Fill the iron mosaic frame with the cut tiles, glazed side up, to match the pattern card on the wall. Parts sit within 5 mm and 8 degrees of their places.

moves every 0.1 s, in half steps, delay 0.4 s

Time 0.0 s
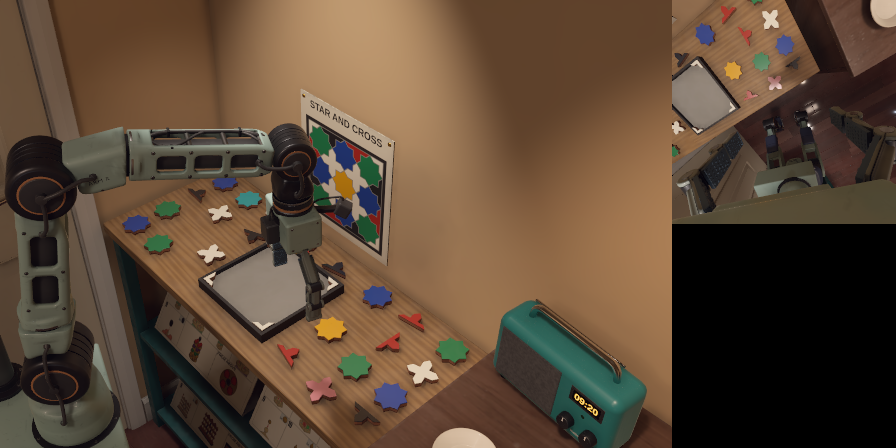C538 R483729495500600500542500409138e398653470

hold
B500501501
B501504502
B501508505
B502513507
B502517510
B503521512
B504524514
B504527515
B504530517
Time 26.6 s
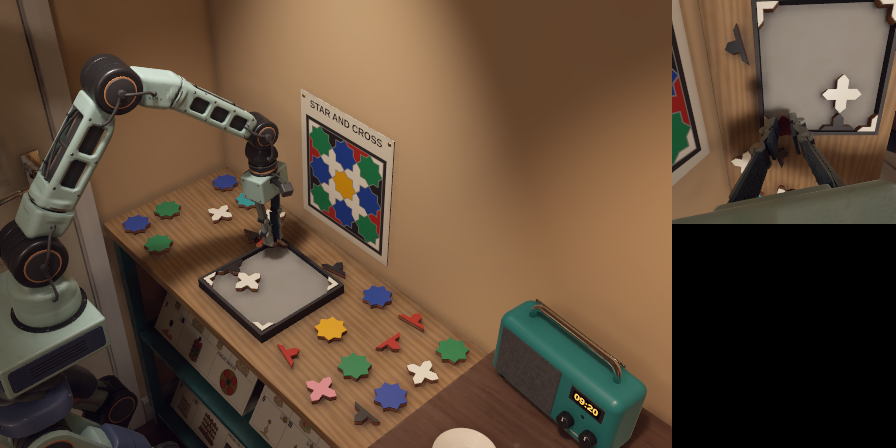C538 R460790607506600496436500423019e395669570

R496508497
hold
hold
hold
R501506502
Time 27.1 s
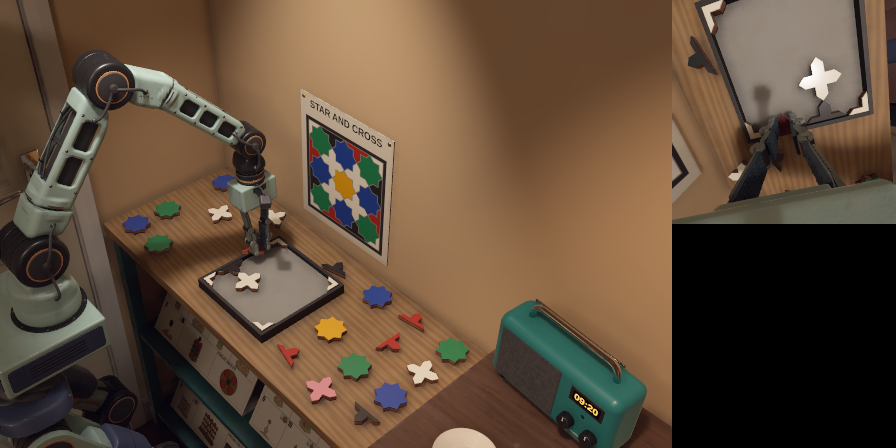C538 R455794604505600495425500434019e393668571

R501510502
R501514502
R500516500
R500516500
R500516500
R500510500
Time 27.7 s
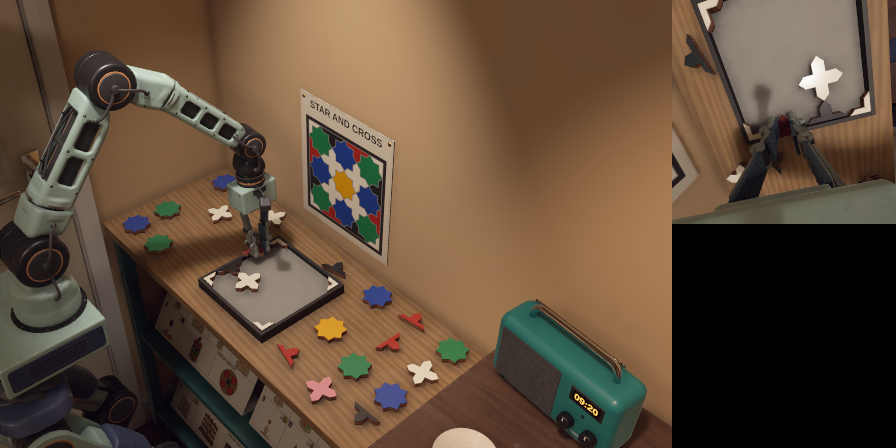C538 R455796604505600495425500433019e394669571

R500506500
hold
hold
R500502500500500500510
R500498500500500500507
R500488500
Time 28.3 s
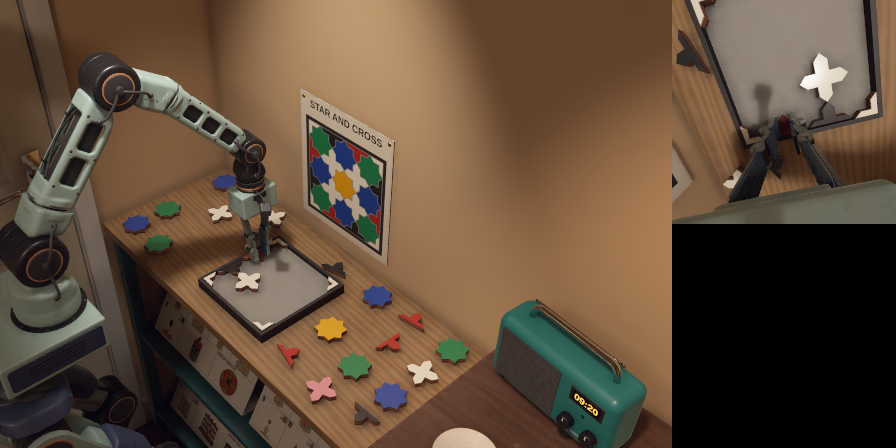C538 R455799604505600495425500433019e395670573

R501474502
R501462506500498500500
R501460515501494502509
R504470532501486502500
R506484549501480502517e513510507
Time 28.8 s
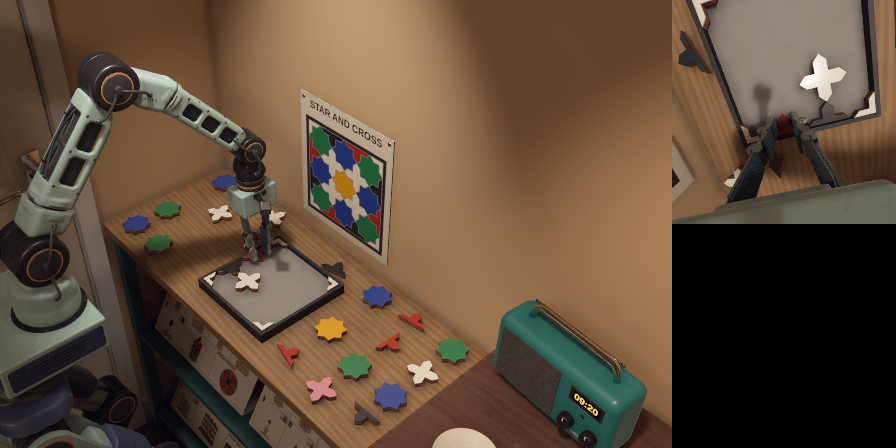C538 R455796605505600495425500433027e394669572

R508494573502470504500
R512498589504462503512
R512504601505458504500
R512508605503456505514
R512514592502462504500
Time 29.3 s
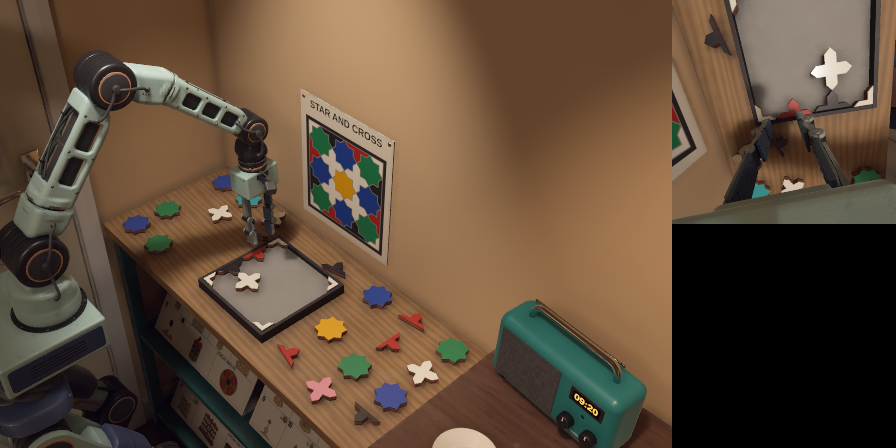C538 R456790613504600496434500425044e394669571

R509518579504470503500
R508518555503480501500
R506518536503488501500
R503512519
R502508508
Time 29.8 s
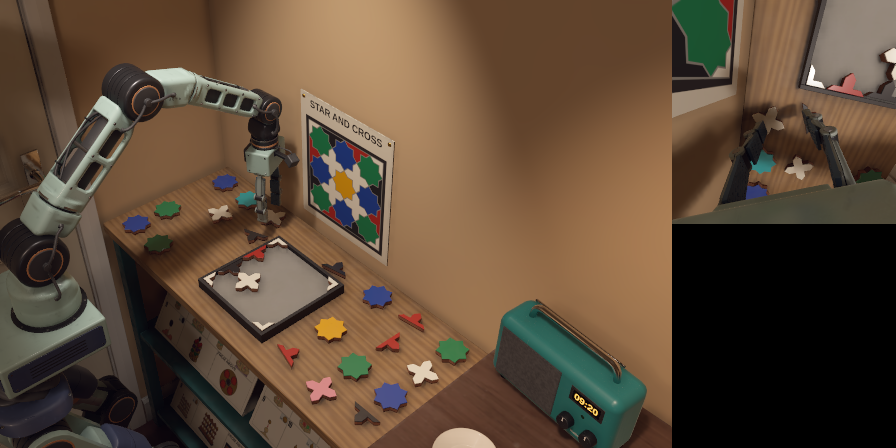C538 R459793641500600499469499405064e404684584

hold
hold
hold
hold
R500514500
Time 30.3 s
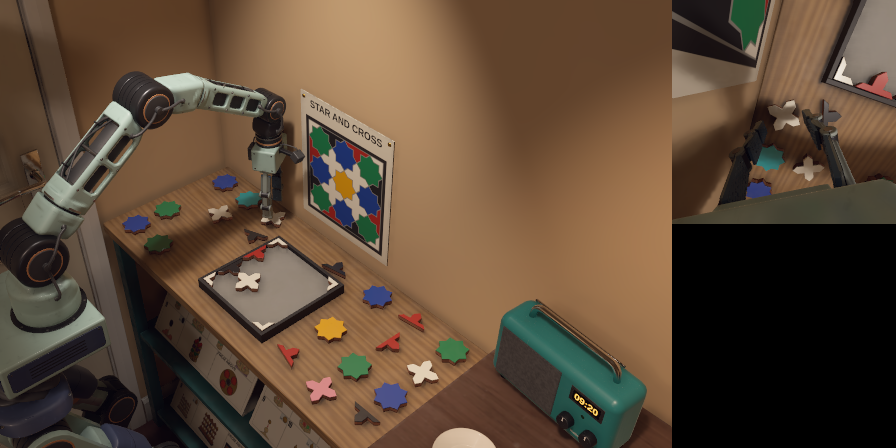C538 R460795646500600501474501403064e406688587

R499526498
R499532498
R500526500
R500520500
R500514500
hold
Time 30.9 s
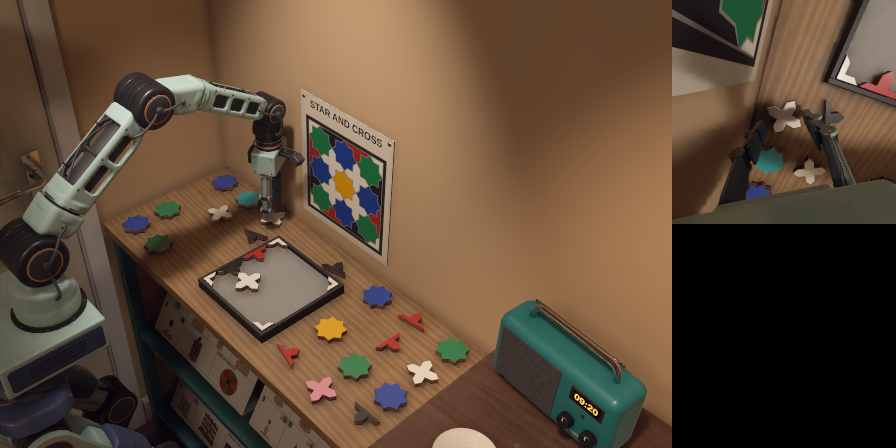C538 R460798646500600500474500403064e407689587

R500502500500500500477
hold
hold
hold
hold
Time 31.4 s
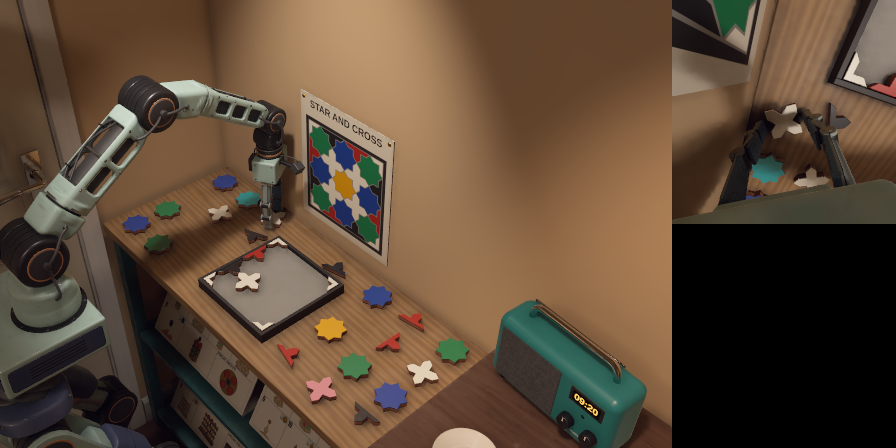C538 R460803646500600500474500403064e408691588

hold
R500498500
R500488500
R502474499
R502462492500498500500
R503458485
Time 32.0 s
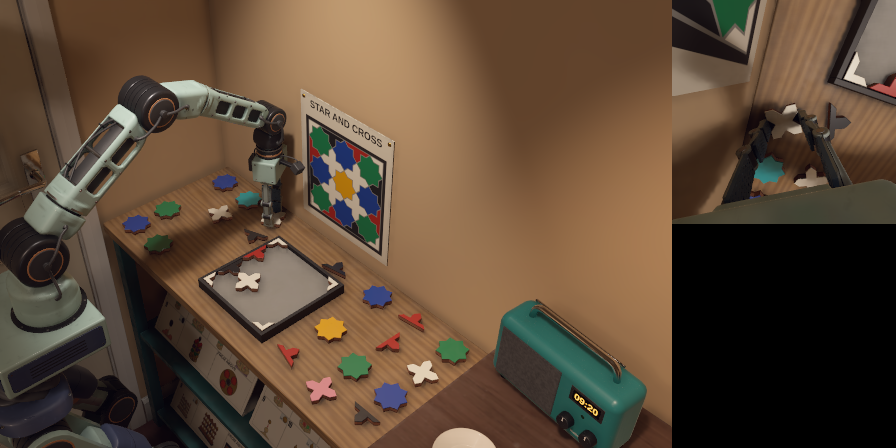C538 R459803646500600500474500403050e408691588

R506460469500498500500
R511464450498496501500
R519472430498494501500
R521480413500492500500
R524488398500490500500
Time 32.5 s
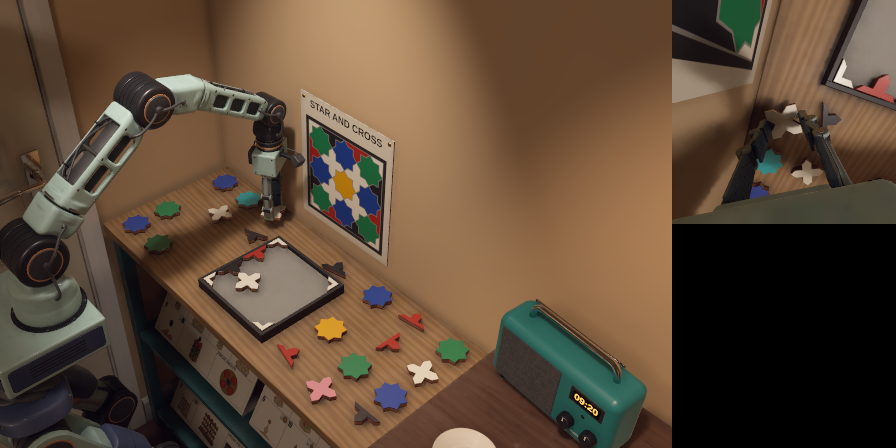C538 R460795644500600501475501403050e406685584

R527494392498490501500
R527500392498490501500
R527502387497488499500
R526502390499490498500e506482444
R524502398500492500500
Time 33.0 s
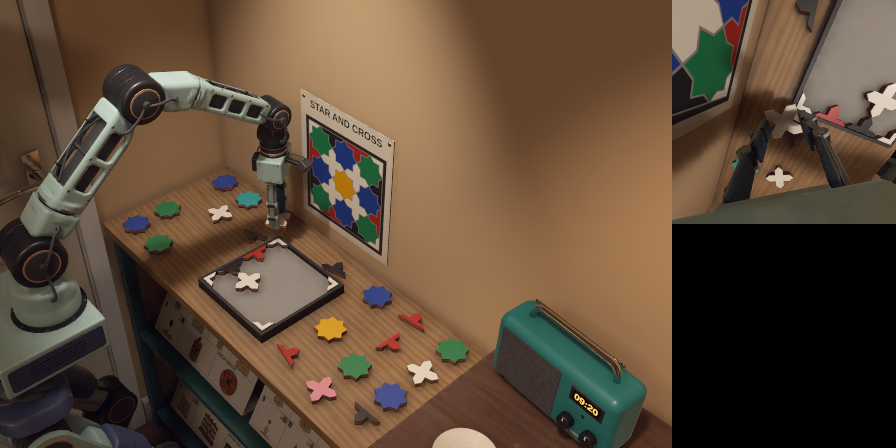C538 R466789621500600501482501402050e405676570

R522508411498492501500
R519514426498494501500
R513518449498496501500
R508518466
R504514482499498498500
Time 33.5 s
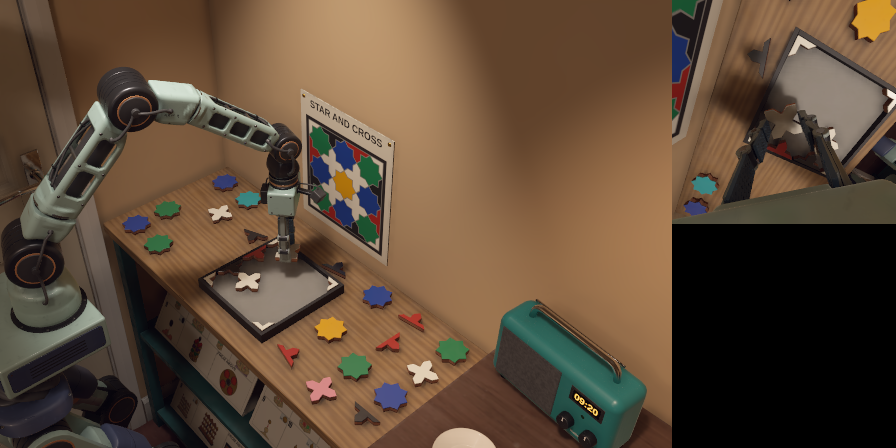C538 R472789594500600501491501400050e406672558

R501508493
hold
hold
hold
R501504502500502500500
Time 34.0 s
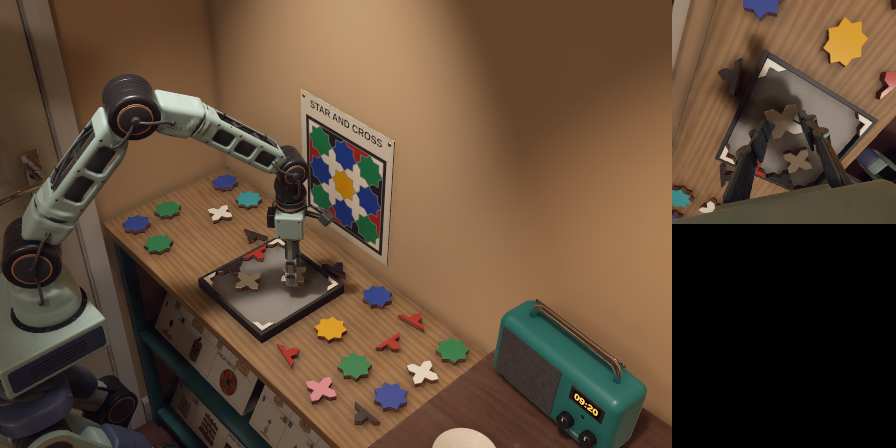C538 R476794581500600500495500400050e409672553

R501510502
R500514500
R497518499
R498518501
R500516500
R500510500
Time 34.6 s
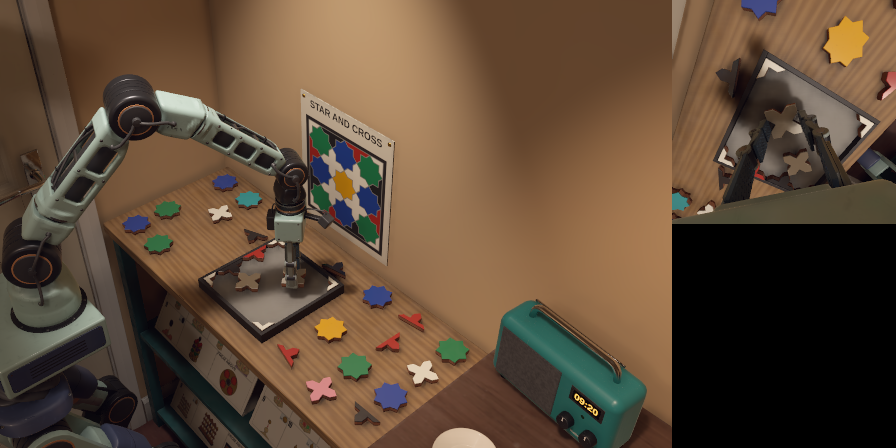C538 R476795581500600500494500400050e409673553

R500506500
hold
hold
R500500500500500500510
R500500500500500500507
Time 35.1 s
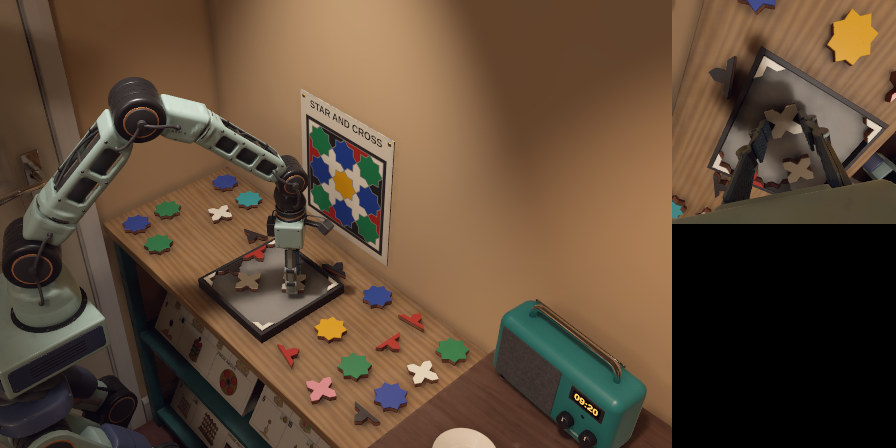C538 R476799581500600500494500400050e411674554

hold
hold
R500494500
R500482500
R501468497
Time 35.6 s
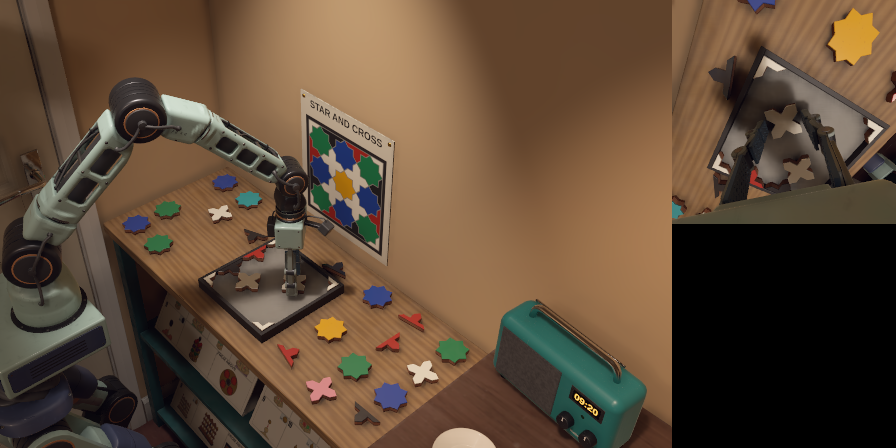C538 R476800581500600500494500400057e411675554

R505460493500498500500
R513464482500496500505
R521476468500492500500
R532490450500486500510
R542500436500480500500
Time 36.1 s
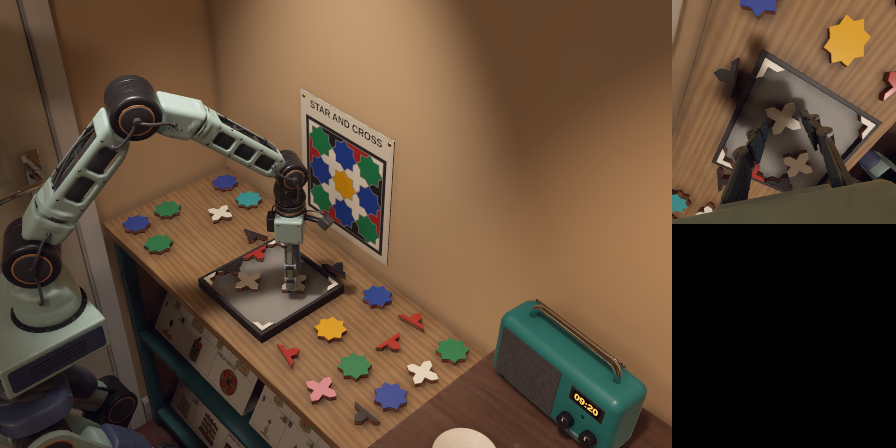C538 R476795581500600500494500400057e410673553

R549504423500476500506
R551508419500476500500
R549512423500478500506
R543516433499482498500
R534518449499486498500
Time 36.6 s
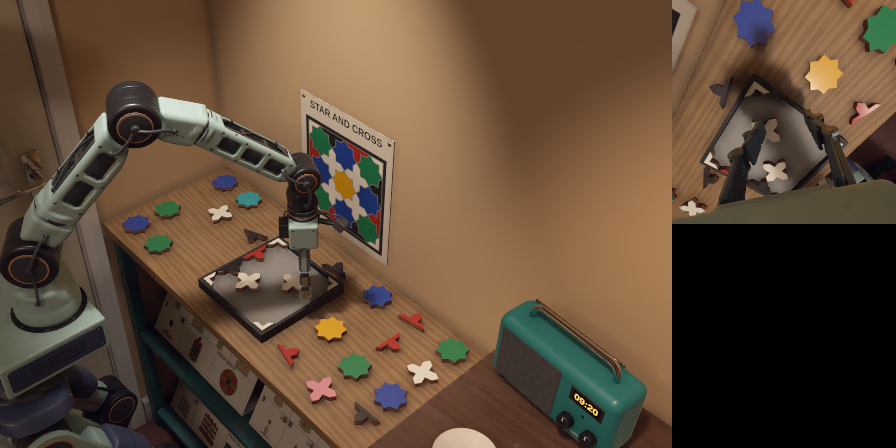C538 R484790568500600500507500400069e411673548

R523518467499492498500
R513516479497496499500
R508510489
hold
R500502500
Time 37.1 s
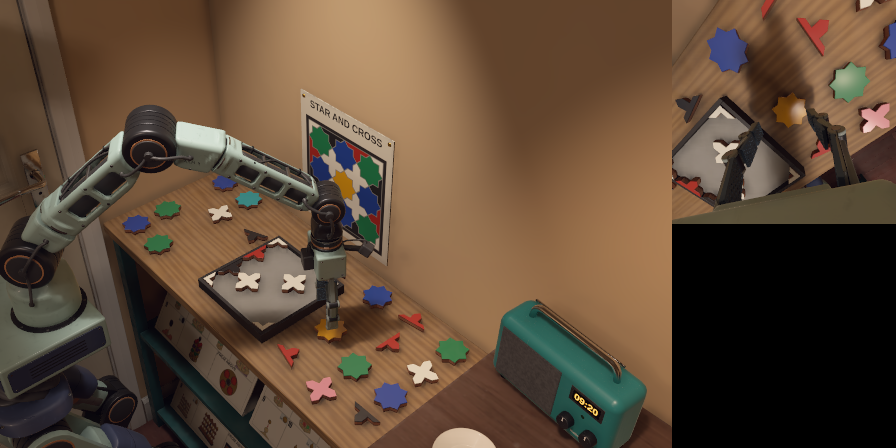C538 R496794550499600501525501403078e419680538

hold
hold
R500512500e504504491
R500522500502498499500e509510491
R500528500e509512495
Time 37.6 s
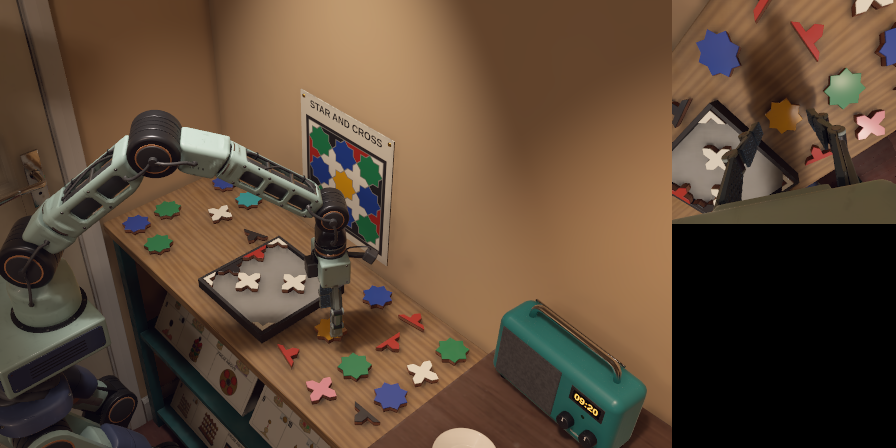C538 R497796548500600500526500403078e421682538

R500524500500500500500
R500518500
R500512500
R500506500
R500502500500500500477
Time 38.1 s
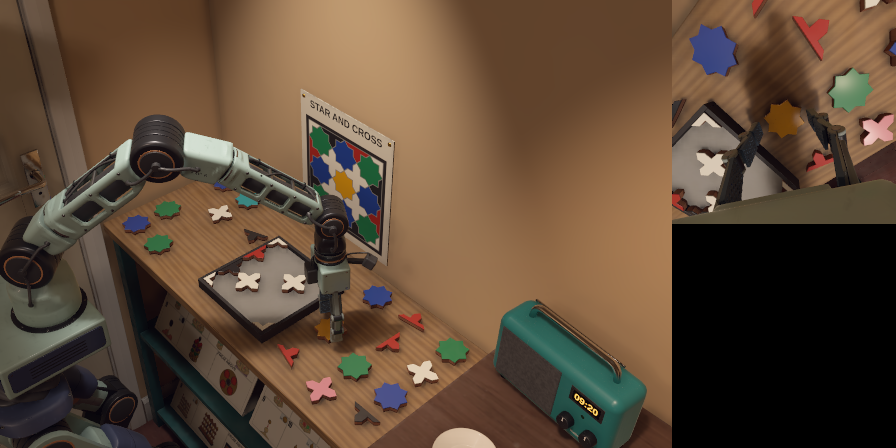C538 R497801548500600500527500404078e422683536

hold
hold
hold
hold
hold
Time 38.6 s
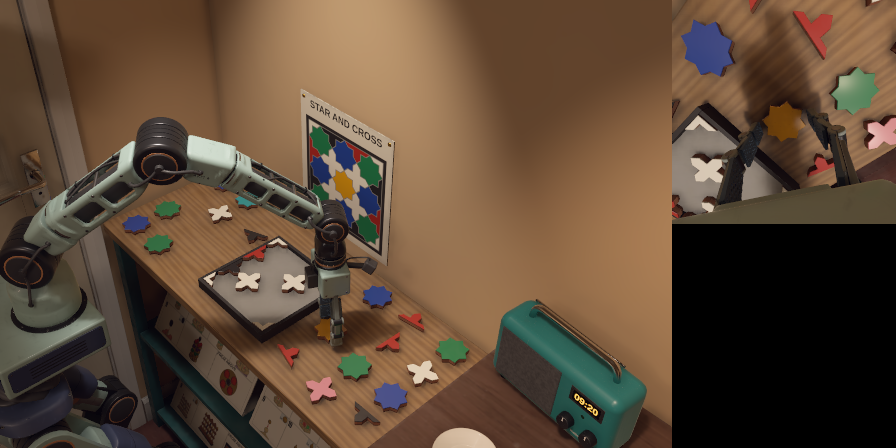C538 R497803548500600500527500404077e424685537

R500498500
R500488500
R498474501
R494462506
R488458511
R475460525500498500500
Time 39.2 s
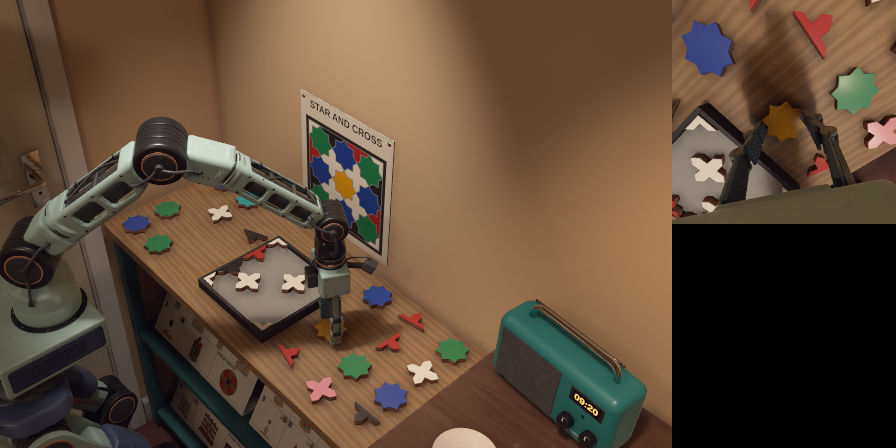C538 R497802548500600500527500404064e423684537

R458466539
R441474558498496501500
R426480573499494503500
R417490582501494502500
R416500583501494502500
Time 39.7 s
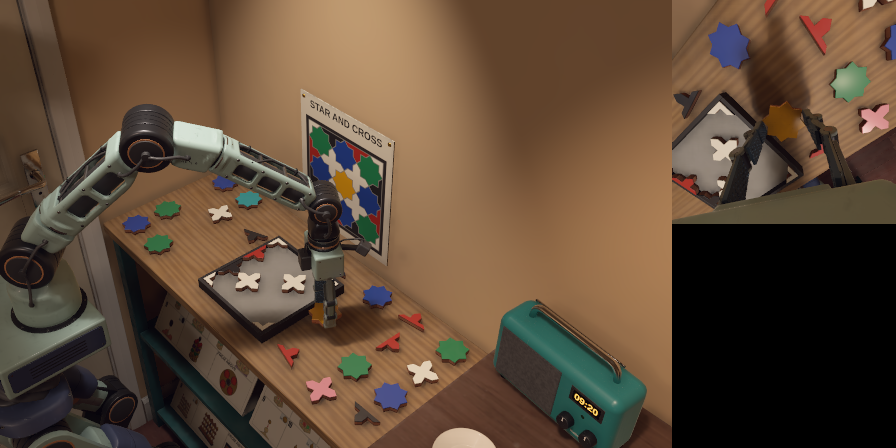C538 R491792553501600500527500404064e416677539

R424510574
R440516561500496500500
R455518543
R470516528501498502500
R485512515
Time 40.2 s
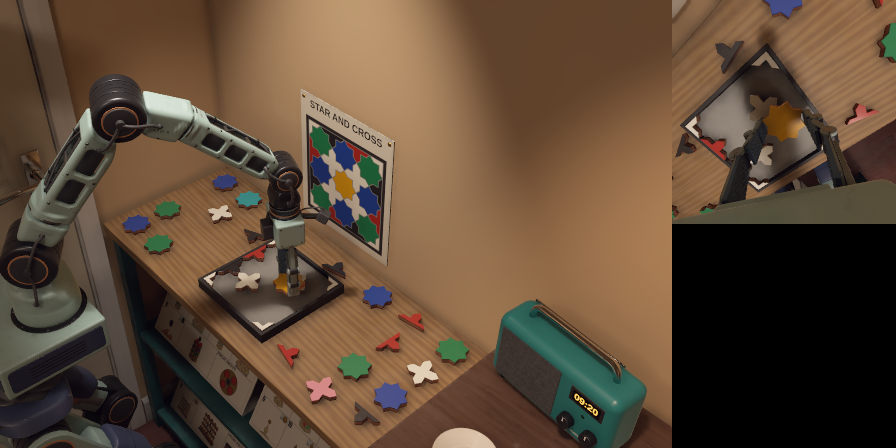C538 R470790574500600500532500405064e404668547

R495508507
hold
R500502500
hold
hold
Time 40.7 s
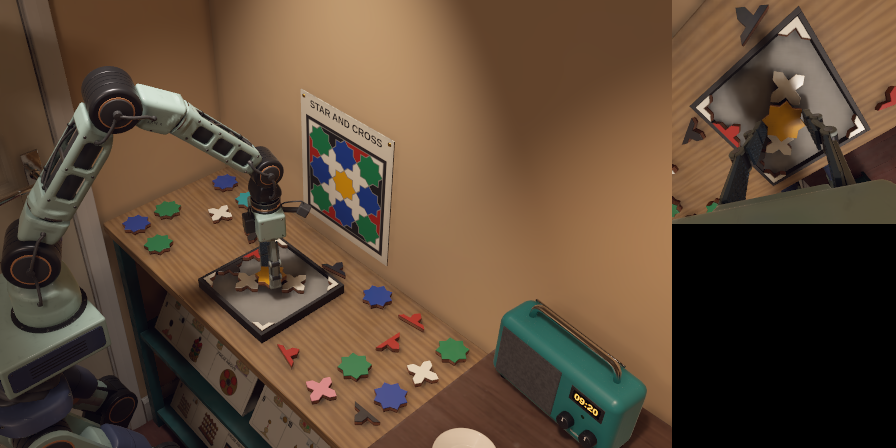C538 R463794581500600500534500406064e402667550

R500502500
R500508500
R500514500500502500500
R500516500
R498516501
R498516501
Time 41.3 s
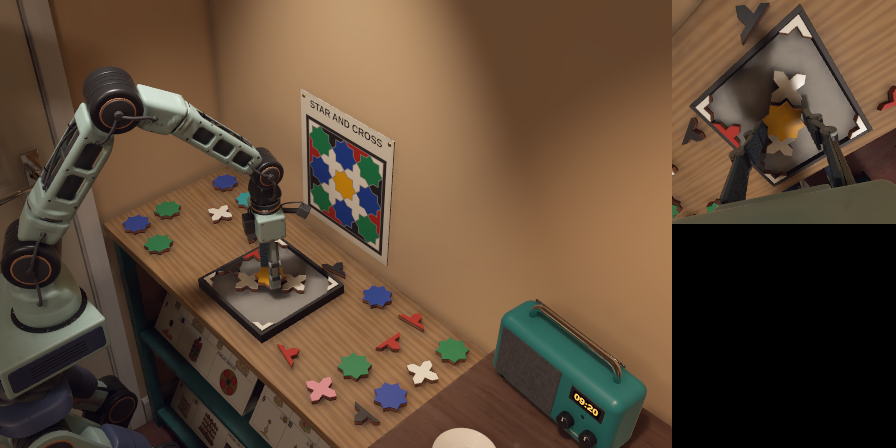C538 R463795582500600500534500406064e403667550

R500510500
R500504500
hold
hold
R500500500500500500510
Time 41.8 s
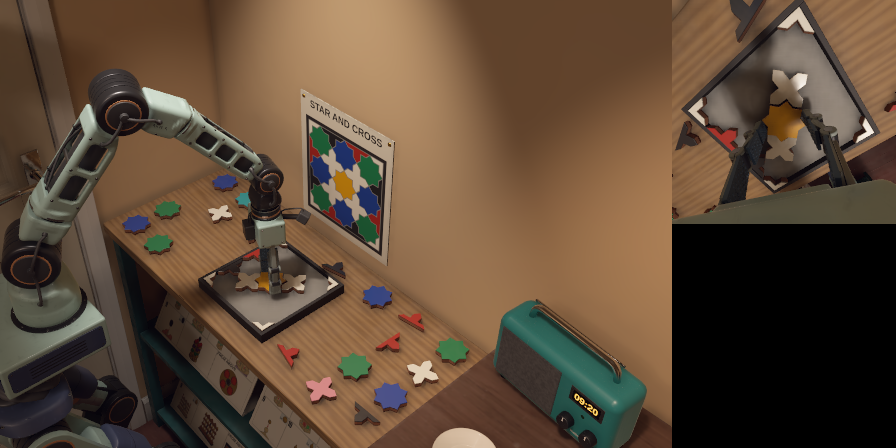C538 R462799582500600500533500405064e405669551

R500500500500500500507
hold
hold
R500494500
R500482500
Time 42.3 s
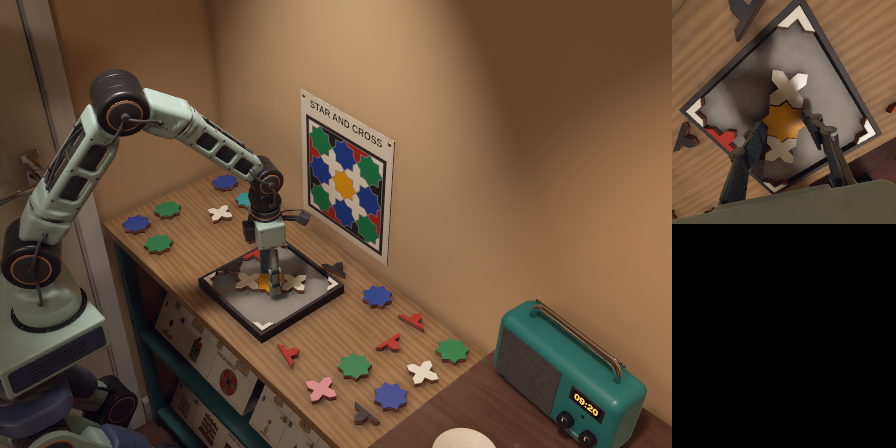C538 R462800582500600500533500405071e405669551

R497470504
R494462510
R488464525
R479476541500498500500
R466488562500498500497
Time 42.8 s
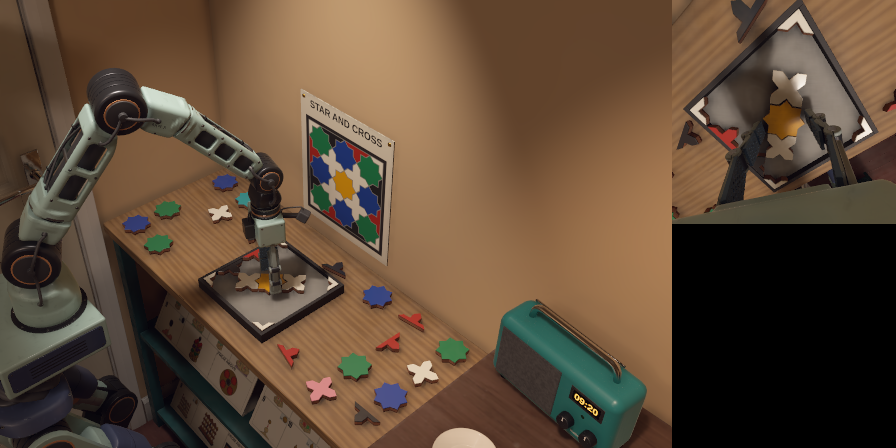C538 R462797582500600500533500405071e404668551

R454496582
R447500598498498501496e492502536
R439500613
R437500617500498500500
R434500621502496499500
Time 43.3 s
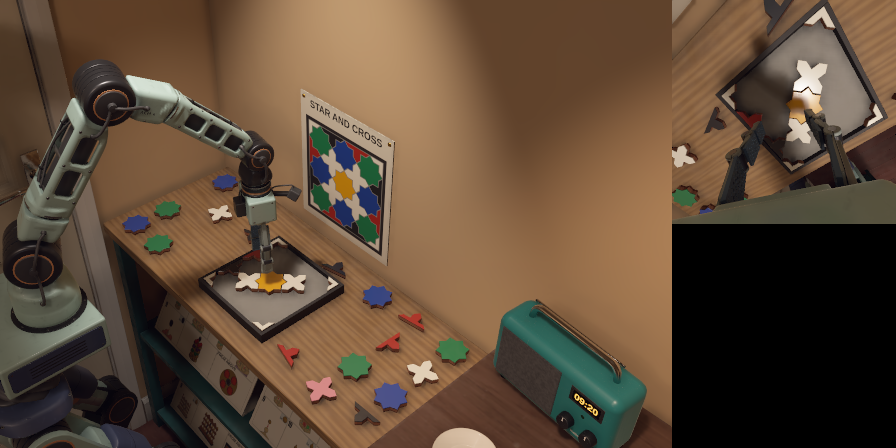C538 R455790596500600500534500406068e397665555

R437502617
R439506613501498502500
R445512603501498502497
R454516587
R465518565503498501500
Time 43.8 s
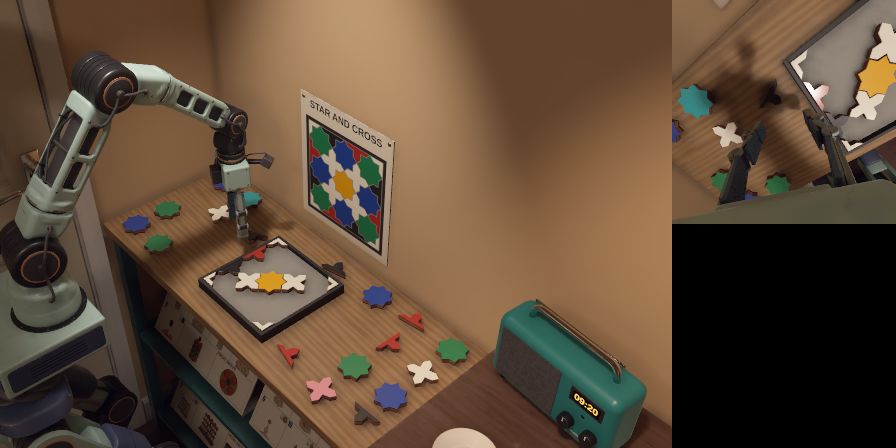C538 R437790628500600499536499407067e395668570

R475518546
R485514527
R493510513
R500506504
hold
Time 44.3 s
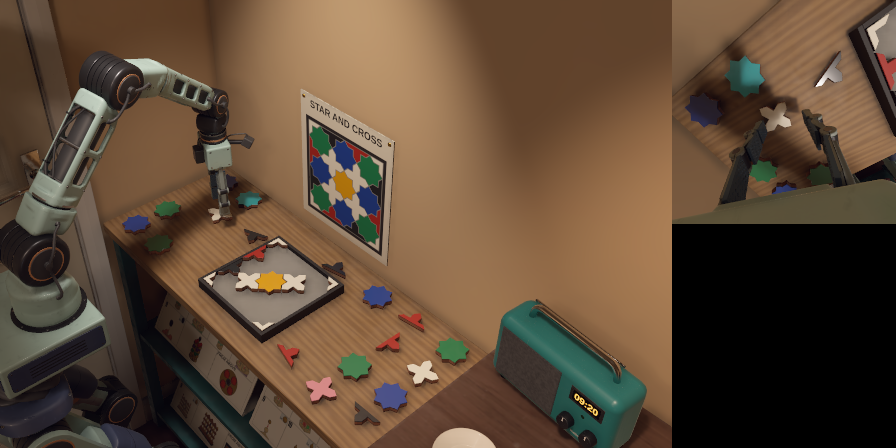C538 R426795649500600499537499407064e394675583

hold
hold
R499512498
R499522498
R500528500
R500526500
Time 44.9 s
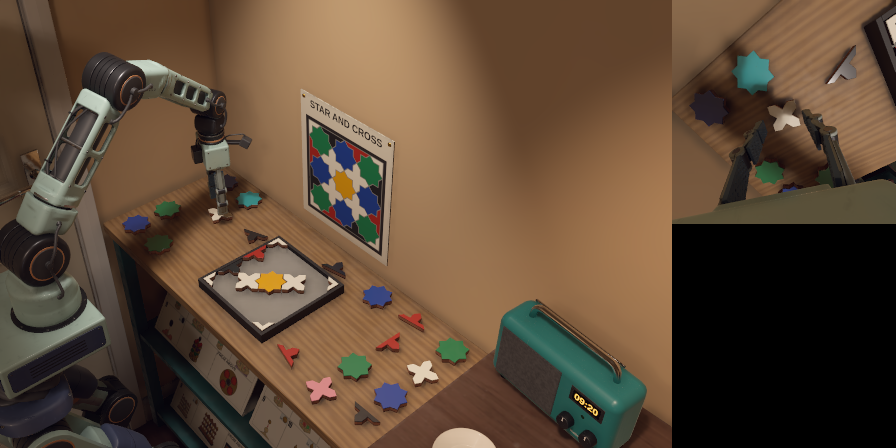C538 R425796651500600500537500407064e394676584

R500518500
R500512500
hold
R500502500500500500477
hold
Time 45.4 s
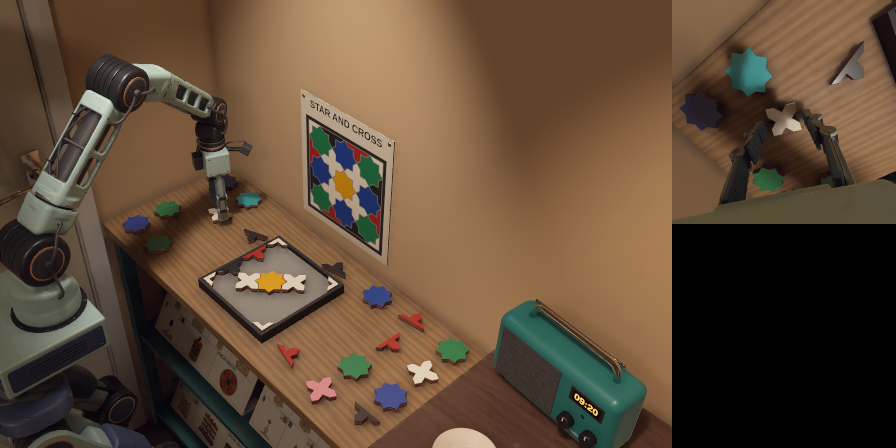C538 R425802650500600500537500407064e395679586

hold
hold
hold
hold
R500498500
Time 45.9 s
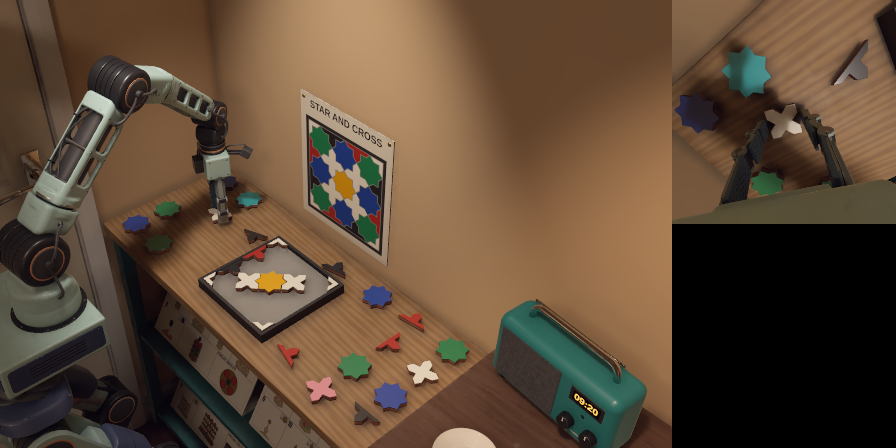C538 R425803650500600500537500407054e396679586

R500488500
R502474499
R503462494500498500500
R508458486500494500500
R518460474500486500500
R528466460500476500500
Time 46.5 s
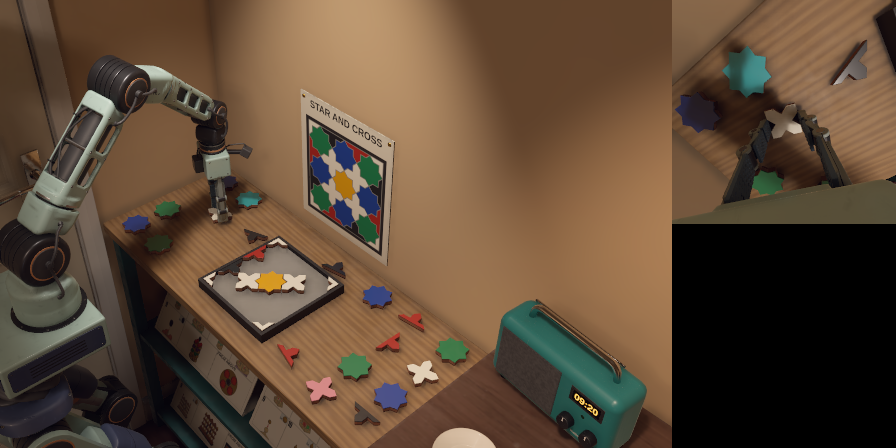C538 R425802650500600500537500407050e395679586

R540474439500464500500
R552480424500454500500e523482442
R561490412497448499500e528486439
R564498405497444499500
R564500405500442500500
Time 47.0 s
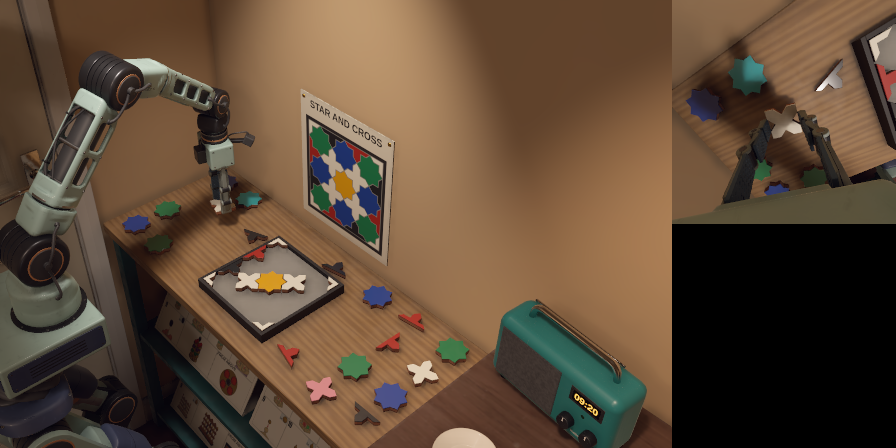C538 R429792645500600500547500412050e394673579

R564500405500442500500
R563502406497444499500
R561502412497446499500
R552508424497456499500
R543516437499466498500
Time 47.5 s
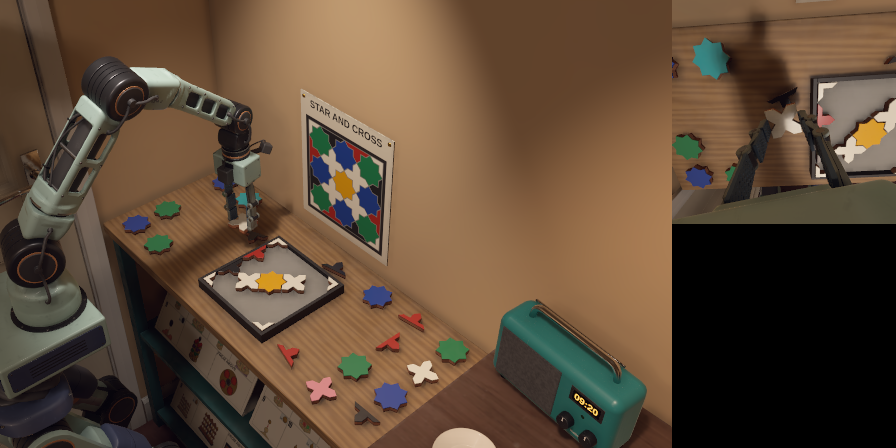C538 R447789619500600501586501450050e402669559

R532518455499476498500
R519516472500486500500
R510512485
R505508493499498498500
R502504499
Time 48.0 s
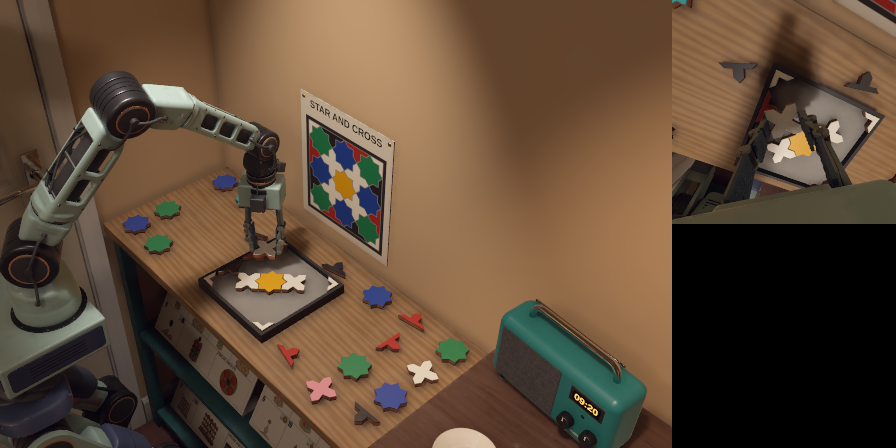C538 R460791599500600500599500487050e407670549

hold
hold
hold
R500504500
R500510500
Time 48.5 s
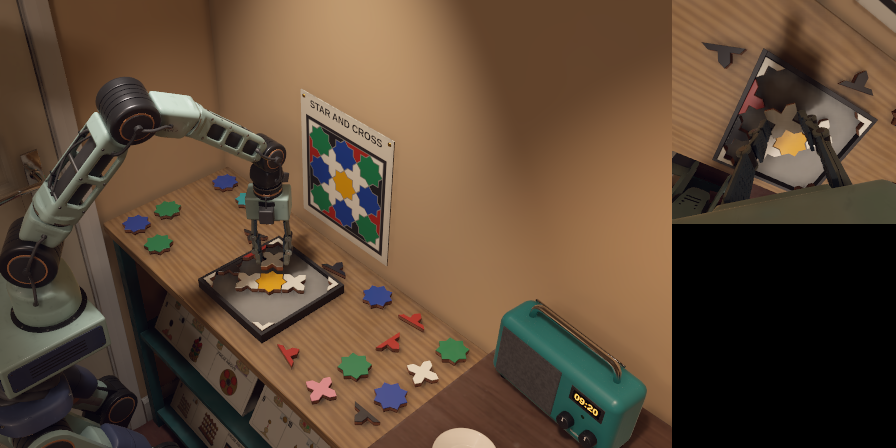C538 R463794595500600500600500494050e409671548

R500514500
R500516500
R500518500
R500516500
R500510500
R500506500
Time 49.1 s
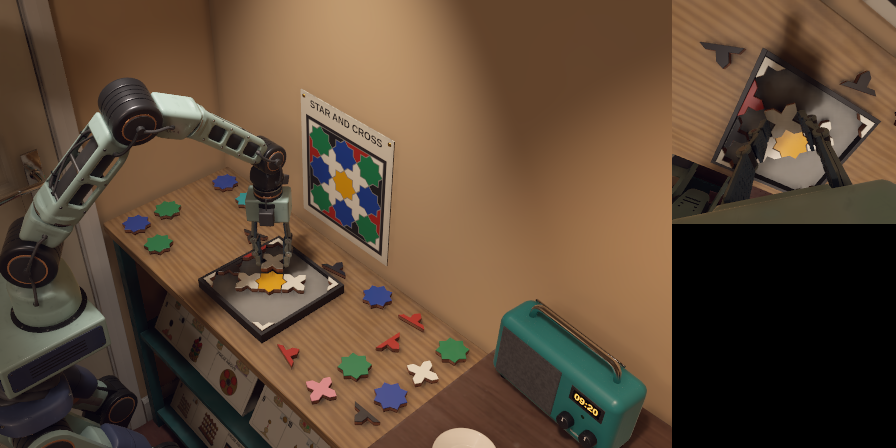C538 R463797595500600500600500494050e410672548

hold
hold
R500502500500500500510
R500498500500500500507
R500486500
